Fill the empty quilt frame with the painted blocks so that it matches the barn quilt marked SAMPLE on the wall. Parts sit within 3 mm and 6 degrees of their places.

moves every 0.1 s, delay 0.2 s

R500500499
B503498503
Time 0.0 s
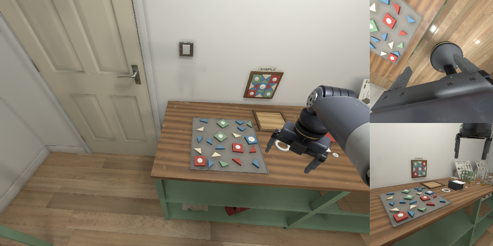C545 R581618323500600499576500435110e555532247

B509494511
B518489521
B528484531
B536480540
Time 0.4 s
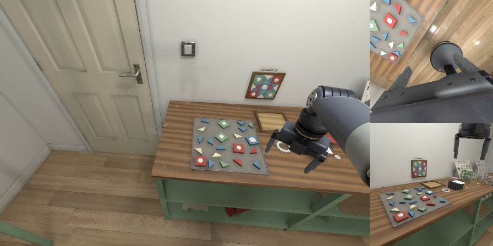C545 R581618323500600499576500435110e554532247

B544476549
B550473556
B555471561
B557470564
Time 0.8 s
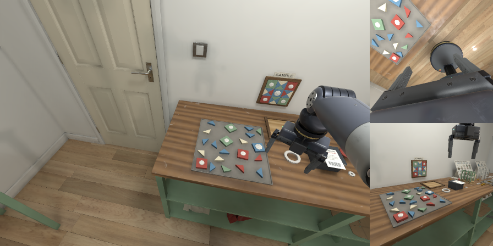C545 R581618323500600499576500435110e553532246

B559468566
B558468565
R501499499 B556470563
B554471561
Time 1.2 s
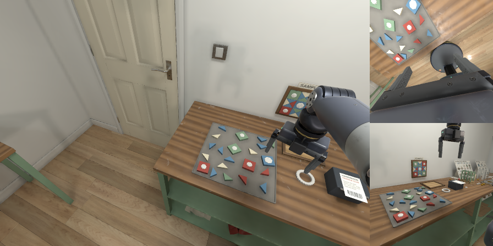C545 R581618323500600499576500435110e552532246

B549474555
B543476548
B534481538
B526485530
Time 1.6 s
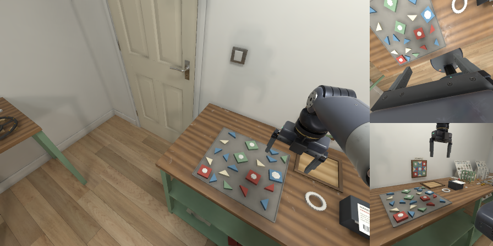C545 R581618323500600499576500435110e552532246

B517490520
B508495510
hold
hold
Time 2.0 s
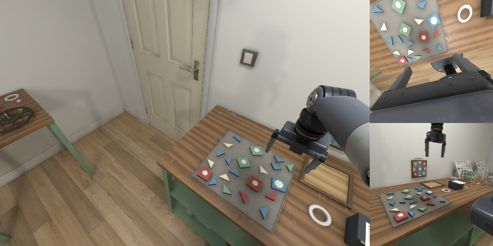C545 R581618323500600499576500435110e554532247

hold
hold
R498504500501500500460
R493511503501500499460
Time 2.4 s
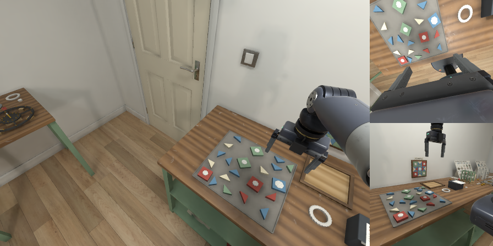C545 R581618323500600499576500435110e555532247

R484522508502499498460
R475533512504498497463
R468538516506498497500
R464540519506499496500
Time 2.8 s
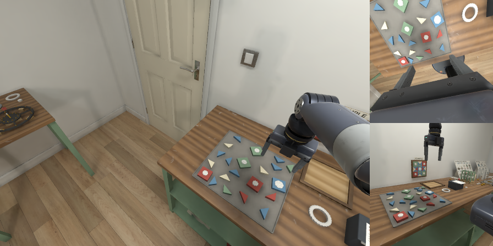C545 R576625326502600502577500436086e554532249

R462541520506499496500
R463540519506498496500
R463539519507498496500
R462539519507498496500
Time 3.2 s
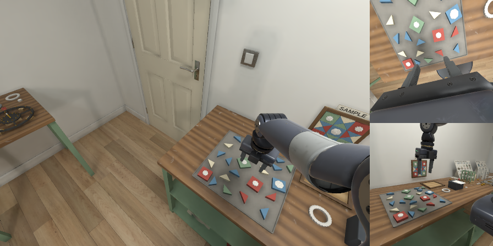C545 R560643334508599510578500438063e551535257

R462540519506498496500
R463540519506498496500
R462540519507498496500
R462540519506498497500
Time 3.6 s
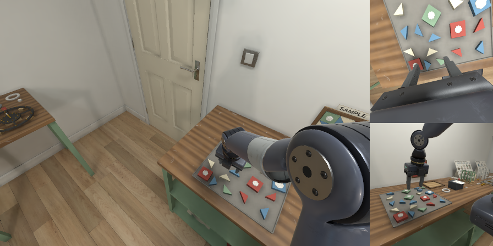C545 R544661342514597518580500440063e543541271

R466538517506499497500
R471536515505499497500
R481525510504499498500
R491515505
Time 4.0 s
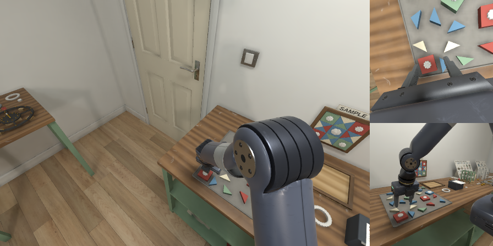C545 R529678350519594527581500442063e532553284

R497506501
hold
hold
hold
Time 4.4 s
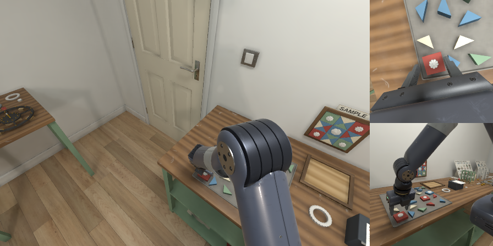C545 R525685352520593529582500442063e527559290

hold
hold
R501498499
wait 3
R502504498
R503508498500499499500
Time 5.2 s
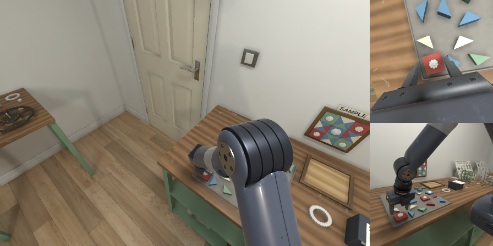C545 R525684352520593529582500442063e527559289

R503511498
R501512499
R501509499
R501505499
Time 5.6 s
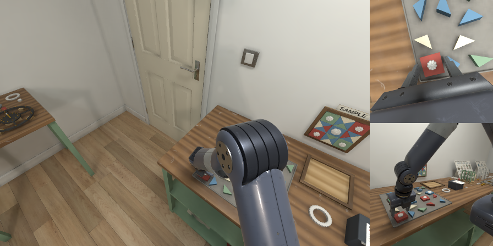C545 R526688352521593529582499443063e527560291

R501502499
hold
hold
R500499500500500500489
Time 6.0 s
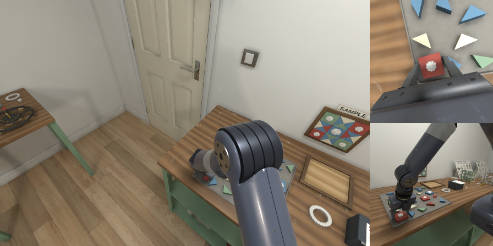C545 R526690352521593529582499443063e527562293

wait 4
R500499499500500500495
hold
hold
R501494499
R502488499
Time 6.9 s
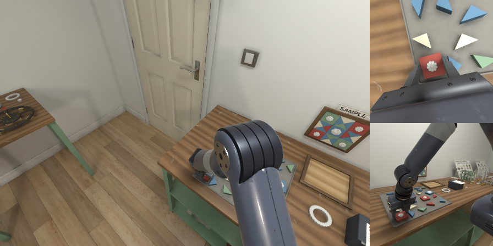C545 R526690352521593529582499443056e527562293

R505481498
R512477498
R529483499
R546492499500501500500
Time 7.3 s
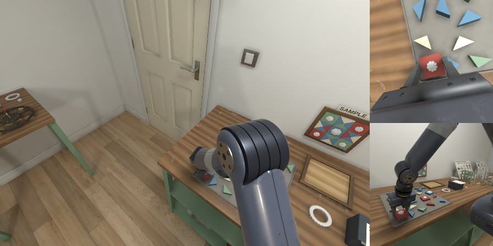C545 R527686352521593529582499443056e528559290

R557498498
R563499498
R565500498500501500500
R566499498
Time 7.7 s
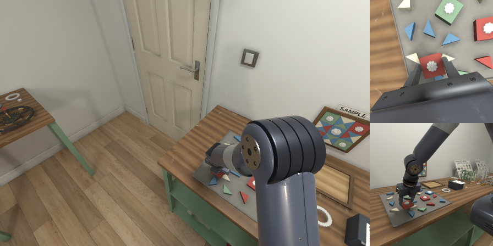C545 R544681351521593529582500442056e539555288

R565499498
R565499498500501499500
R565499498
R563499497
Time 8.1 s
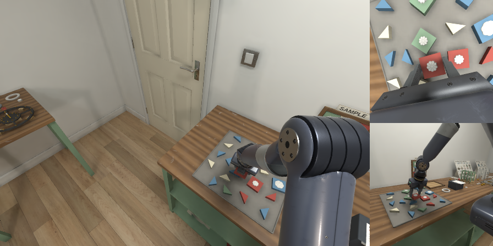C545 R572682351520594529581500442056e555555288

R565499497501501500500
R565499497
R565499497500501499500
R563498498
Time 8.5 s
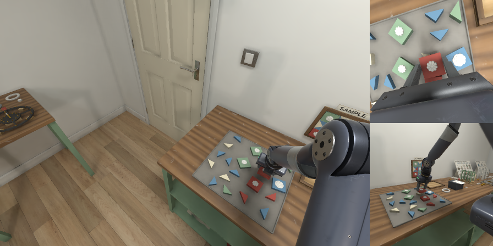C545 R600682350521593529581500441056e571557287

R564498498
R565499497500501500500
R563499497
R563498498
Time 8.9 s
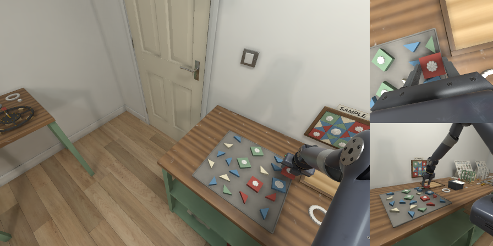C545 R628681349522593529580500440056e585563285

R564498498500501499500
R563499497
R564499497
R563499498501501499500
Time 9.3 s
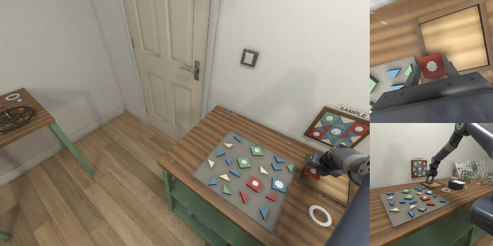C545 R656681349521594528579500439056e599573283

R559501498
R553502498
R536503499500501500500
R518503500
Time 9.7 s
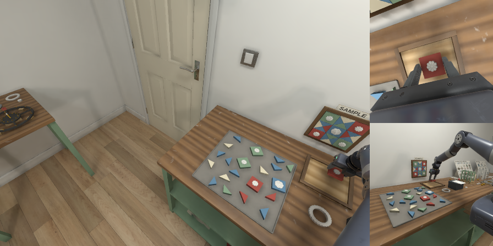C545 R683682348522593528579500438056e612591281

R507501500
R502500499501500499500
hold
hold
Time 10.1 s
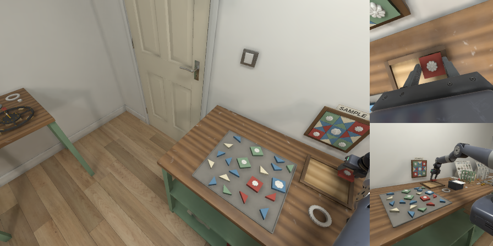C545 R694684348522594528578500438056e617605281

hold
hold
R498498500
hold
hold
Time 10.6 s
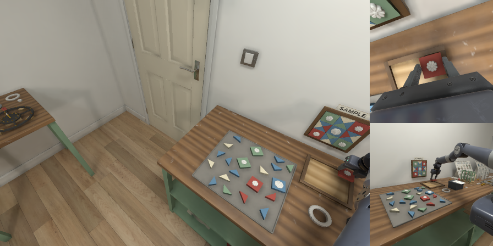C545 R694684348522593528578500438056e617604281

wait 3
R499499500
hold
hold
R500500499
R500502500
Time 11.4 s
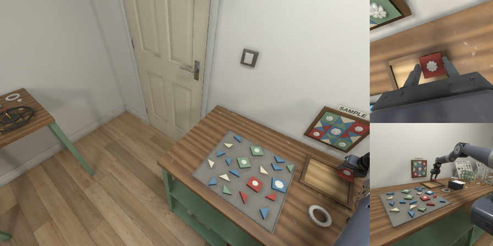C545 R693684348522593528578500438056e617604281

R501504501501500499500
R501504501
R500504500
R500505499
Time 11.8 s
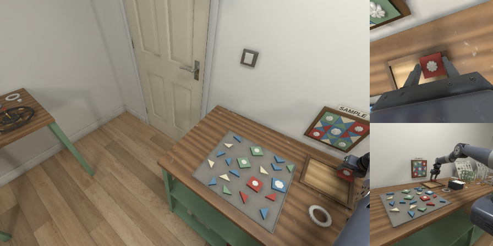C545 R694685349523593529578500438056e617605281

R499505499
R499505499
R499505500
R500505500
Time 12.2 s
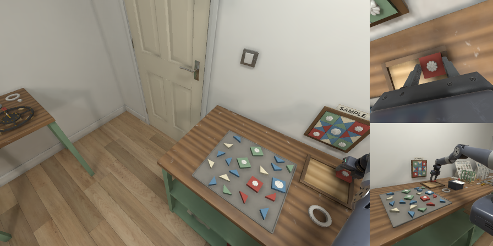C545 R694687349523593529578500438056e617606281

R500504499
R501503499
R502503499
R502501500
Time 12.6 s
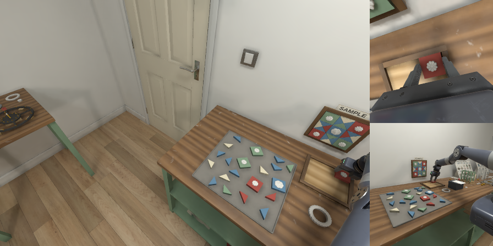C545 R694690349523593529578500438056e618608281

R500499499500500500510
R499499499500500500506
hold
hold
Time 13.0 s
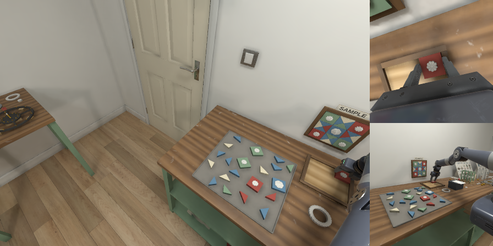C545 R695691349523593529578500438058e618610281

hold
hold
R499494499
R497488500
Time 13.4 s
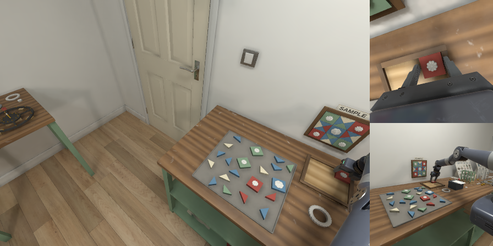C545 R694691349523593529578500438062e618610281

R490481503500502501500
R479478507500505503507
R464483513499510505500
R451494517498513507500
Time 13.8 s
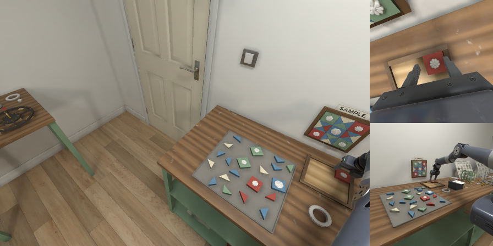C545 R691685350522593528577501436062e617605281

R442499521498514508500
R440500522498515508500
R440500522497516508500
R440500522497516508500
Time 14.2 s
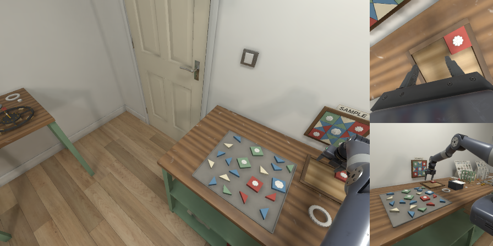C545 R670682358518596522563506422069e608593287

R440499522497516508500
R441500521496516507500
R441499521496516506500
R440499522497516506500
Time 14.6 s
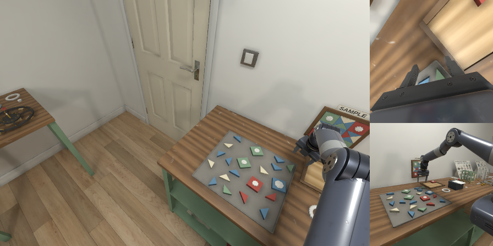C545 R644682368511598514541508409069e596588295

R441499521497516506500
R442500521496516506500
R445502520496515506500
R452503517496513505500
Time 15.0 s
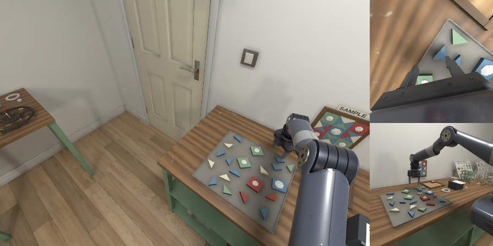C545 R618682378505600506517505402069e584589302

R468503511497509503500
R483503505
R494501501500501501500
hold
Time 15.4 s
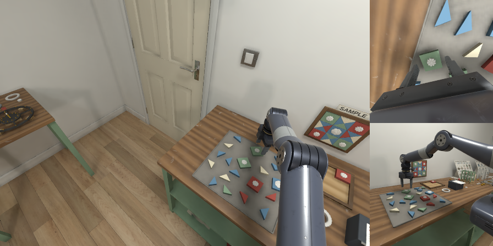C545 R601684384500600500500500400069e576596308

hold
R500500499
hold
R499504499
R499509499
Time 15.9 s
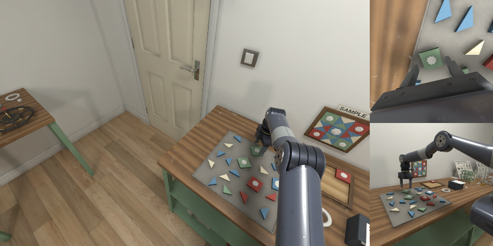C545 R600684385500600500500500400069e575597309

R499513499500501499500
R499514499
R500510499501500500500
R501506499
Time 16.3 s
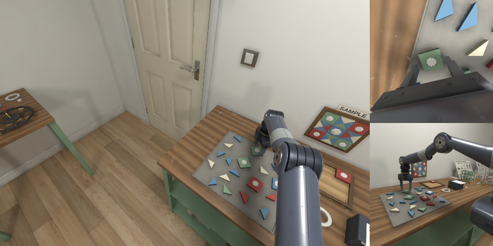C545 R599688385500600500499500400069e575599309

hold
R500500499500500500483
hold
hold
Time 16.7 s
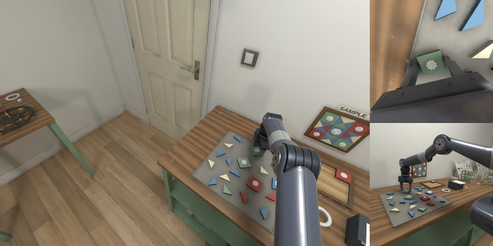C545 R599692385500600501499501400069e575601310

hold
R500498498
R500493498500500500495
R500487498
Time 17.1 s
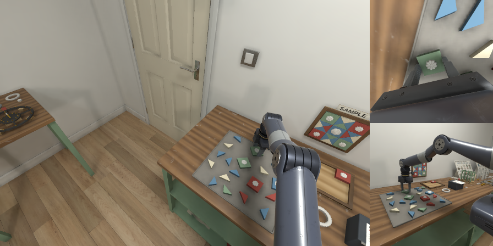C545 R599692385500600500499500400056e575601310

R503481496500499500500
R509477492500497500500
R523482482500492500500
R535493471500488500500
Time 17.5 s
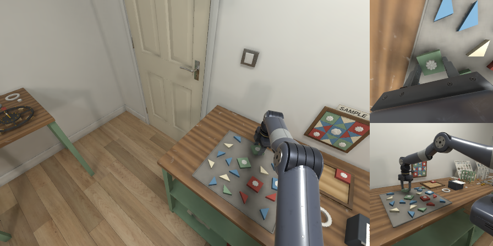C545 R600687384500600500500500400056e575598309

R545498464500485500500
R548498462500484500500
R551499460499483500500
R551499460499483500500
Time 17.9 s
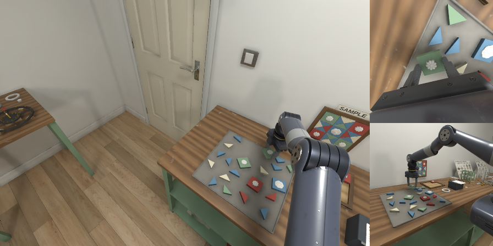C545 R614683374500600501516501401056e582588303

R551499459500483500500
R550498459500483499500
R550499460500483499500
R550500460499483500500
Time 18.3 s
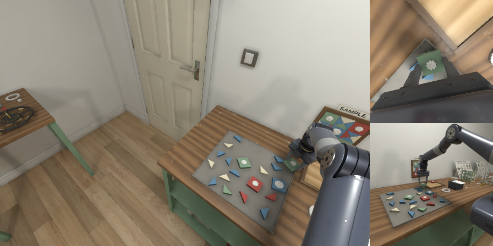C545 R636683357499600501541501409056e594584294

R550499460499483500500
R549499461500483499500
R547501462500484499500
R541504468500486499500
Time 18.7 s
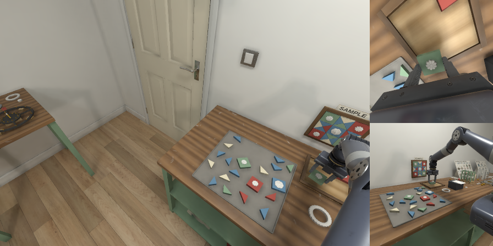C545 R657683340500600500563500422056e605585285

R527505478500490500500
R514504488499495500500
R505502495
hold
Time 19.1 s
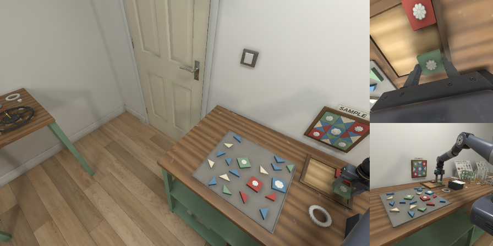C545 R674684326500600501578501437056e614590278

hold
hold
R499500499501500500500
R499503499
R499504499
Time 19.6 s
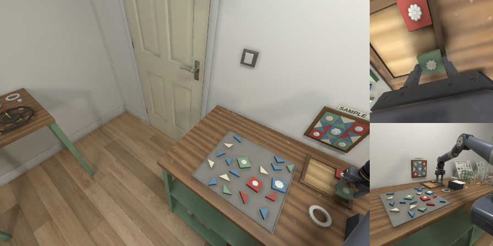C545 R676685325500600500578500438056e615591278

R499505500500501500500
R499505500
R499505499
R499505499
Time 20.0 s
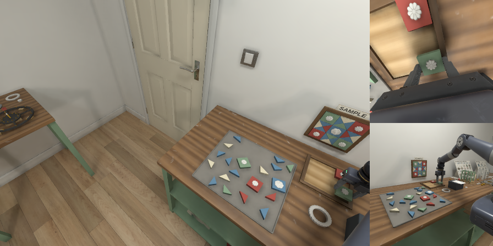C545 R676687325500600500578500438056e615591278

R499505499
R500505500
R500504499
R500504497
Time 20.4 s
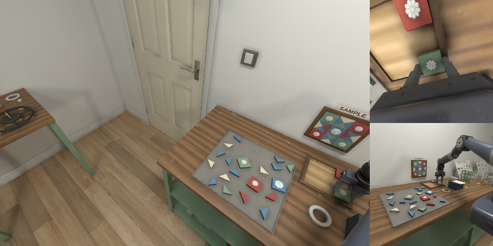C545 R676690325500600500578500437056e616593278

R500503496
hold
R499500498500500500510
R499500498500500500506
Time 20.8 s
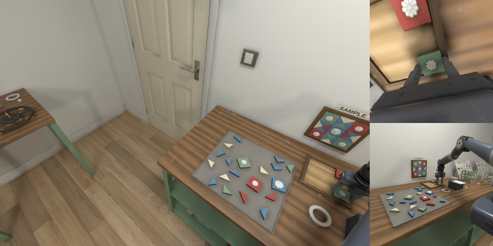C545 R676692325500600501578501437056e616594278

hold
hold
hold
hold
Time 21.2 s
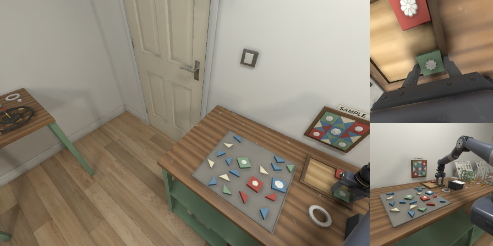C545 R676692324500600501578501437062e616594278

R500494500
R498489500
R491482500
R481478501500500500507
R466483504500501500500
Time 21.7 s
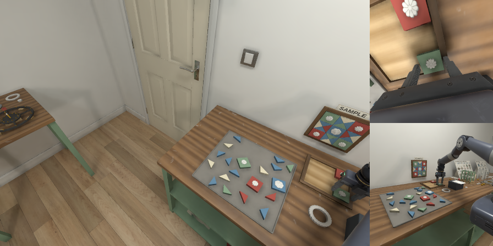C545 R675690324500600501578501437062e616592278

R452492506
R443497507500502500500
R441499508
R439500508500501500500
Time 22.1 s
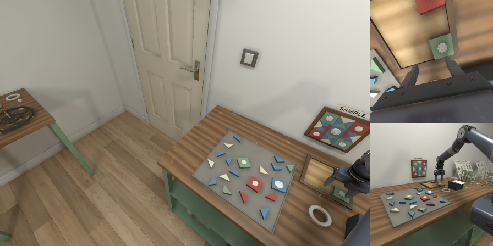C545 R662683326500600501577500437069e608579278

R440500507500501500500
R440499507500502500500
R440499508500502501500
R441500507
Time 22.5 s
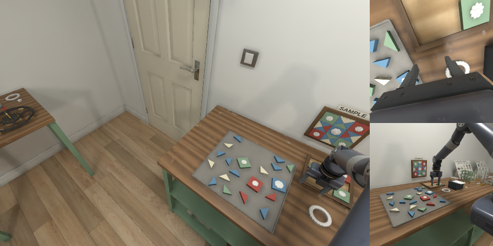C545 R636683330501600501576500435069e595567281

R440500507500501501500
R440499507500502500500
R441499507
R446501506500501501500
